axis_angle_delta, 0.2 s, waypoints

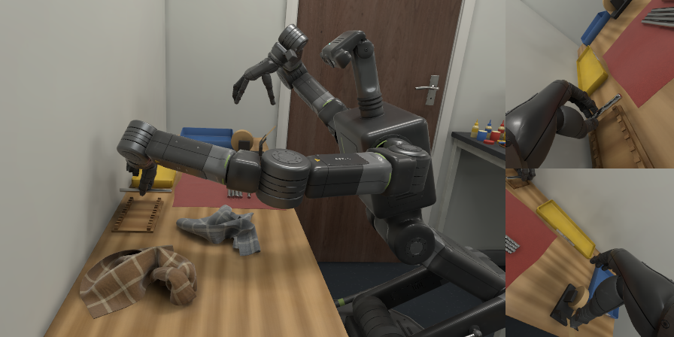R 413 -226 1024, 0 -18 -98, 100 0 0, 96, tips 15 -12 123, 21 106 124, 4 106 125, -13 107 122, -28 104 102. L 712 106 844, 20 -26 -94, 5 97 -25, 5, tips 14 -36 125, 24 -56 126, 7 -56 125, -10 -41 57, -22 -41 52. Base. Camera 539 1079 1231, -10 -94 -32, -100 8 6

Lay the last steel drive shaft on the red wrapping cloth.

right position: 0.0 -0.1 0.0; rotation: 0.99 0.06 0.10 0.7
left position: -1.0 -0.9 2.0; gripper: 0.0; thumb: 0.2 -1.8 -0.6; index: -0.3 0.8 -0.3; middle: -0.1 0.9 -0.4; ring: -0.1 -0.2 -0.1; little: 0.0 -0.1 -0.1
base: 0.0 0.0 0.0
